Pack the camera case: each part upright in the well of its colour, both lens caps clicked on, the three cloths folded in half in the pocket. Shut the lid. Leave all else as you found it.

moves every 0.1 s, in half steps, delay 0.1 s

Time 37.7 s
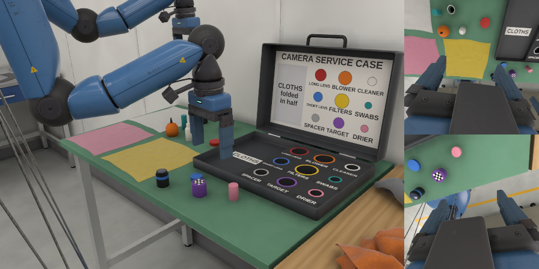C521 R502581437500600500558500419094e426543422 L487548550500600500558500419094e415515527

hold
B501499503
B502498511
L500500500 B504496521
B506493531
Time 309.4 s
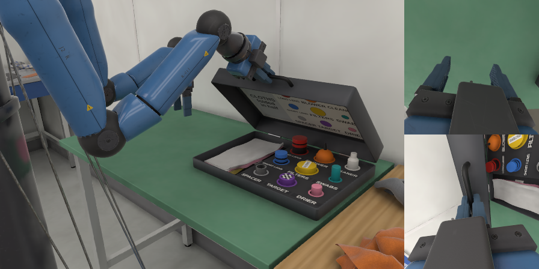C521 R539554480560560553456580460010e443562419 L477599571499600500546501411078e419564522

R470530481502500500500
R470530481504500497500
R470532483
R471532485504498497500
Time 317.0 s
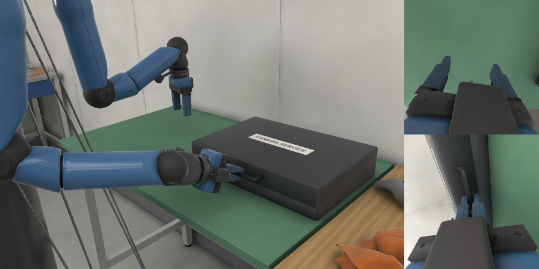C521 R519608462568541560470591472010e405562403 L477599571499600500546501411078e419564522

R500502502500500502500
hold
hold
hold
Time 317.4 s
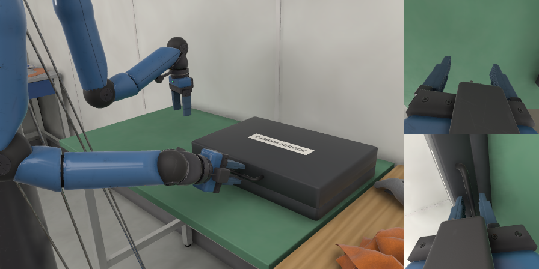C521 R519609462568541561469591472030e405562403 L477599571499600500546500411078e419564522

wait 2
R498500498
R493496493
R485490486
R476484480500500498500
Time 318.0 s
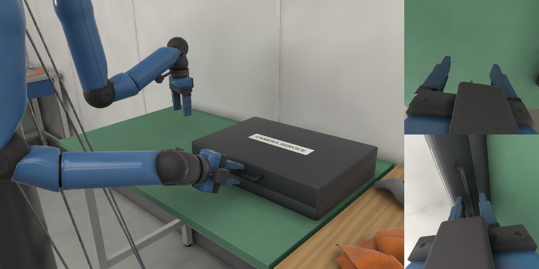C521 R517608460568541561469591472030e403562403 L477599571499600500546500411078e419564522

R471480475498500498509
R476476478495500505500
R483472485492498510525
R493470493486498515500
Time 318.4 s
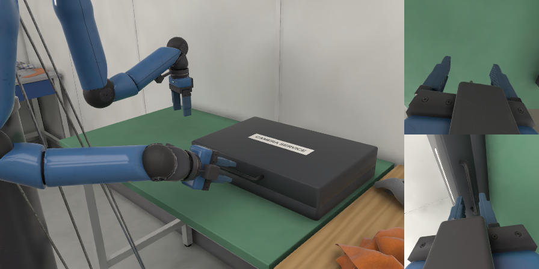C521 R512602456566546559467589468044e397560403 L477599571499600500546500411078e419564522

R498468498484500521527
R502466502482500522500
R502468500480500522517
R502466500480500522500
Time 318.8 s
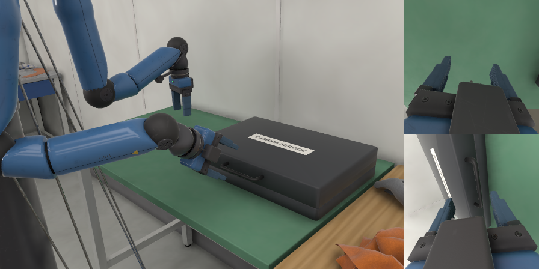C521 R512595455557564552454577457085e401561402 L477599571499600500546500411078e419564522

R502466500482500522510
R500472502485500519500
R500480502490500512500
R500490500495500507500
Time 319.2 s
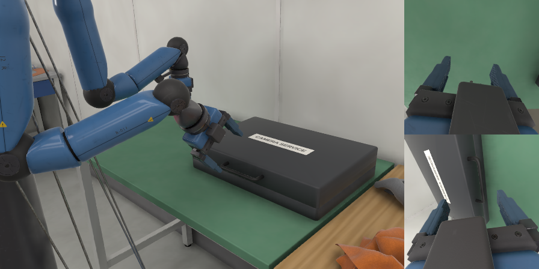C521 R512589456548576544444565449094e410563404 L477599571499600500546500411078e419564522

hold
hold
hold
hold
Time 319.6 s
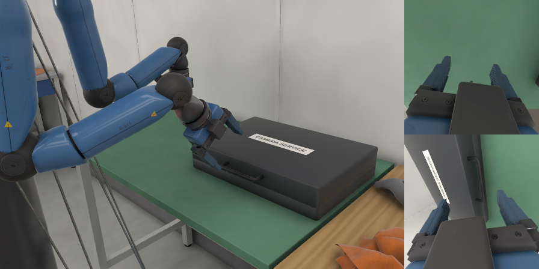C521 R512589455547577543443564448094e411563405 L477599571499600500546500411078e419564522

hold
hold
hold
hold
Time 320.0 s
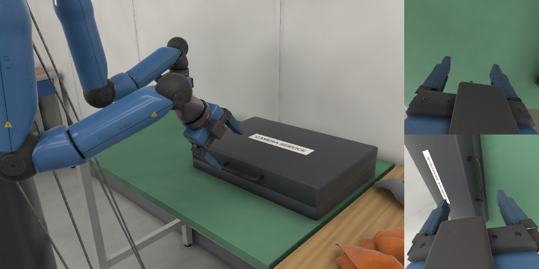C521 R512589455547577543443564448094e411563405 L477599571499600500546500411078e419564522

hold
hold
hold
hold
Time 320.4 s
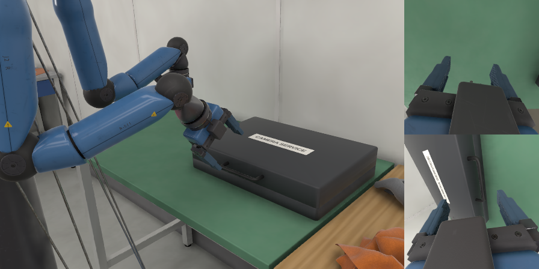C521 R512589455547577543443564448094e411563405 L477599571499600500546500411078e419564522

done
